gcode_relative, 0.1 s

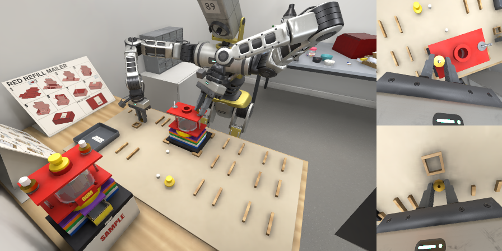R 416 -287 844, 0 0 -100, 1 -100 0, 25. L 421 63 1017, 41 -23 -88, -49 -87 0, 24. Base. Camera 930 336 1398, -66 -43 -62, -52 85 -3

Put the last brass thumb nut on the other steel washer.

T1 G91 G1 X0.0 Y0.0 Z0.0 A0.0 B0.0 C0.0 S15.8
T2 G91 G1 X0.0 Y0.0 Z0.0 A0.0 B0.0 C0.0 S35.8
